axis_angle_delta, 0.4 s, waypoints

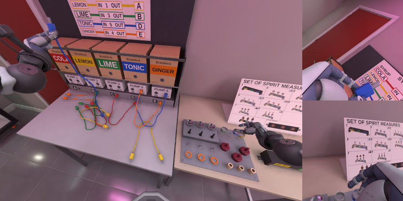R 411 -416 190, 52 37 -77, 57 -82 -1, 17, tips 13 19 105, 13 59 105, 6 36 62, -8 34 56. L 552 324 548, 90 -35 26, -38 -92 8, 6, tips 12 -26 105, 13 -53 106, 6 -38 53, -8 -36 47. Base. Head 0 45. Camera 136 -5 649, 71 0 -71, 0 -100 0

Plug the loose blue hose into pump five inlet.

right position: -0.2 0.2 0.2; rotation: -0.57 -0.82 -0.09 0.1; gripper: 1.7; thumb: 0.0 0.0 0.0; index: 0.0 0.0 0.0; middle: 0.0 0.0 -0.1; ring: 0.0 0.0 0.0
left position: -0.3 0.3 0.1; rotation: -0.72 -0.67 -0.17 0.2; gripper: 0.0; thumb: 0.1 -0.6 -0.2; index: 0.1 0.8 -0.2; middle: -0.1 0.1 0.3; ring: 0.0 0.1 0.2
base: 0.9 -2.5 1.9
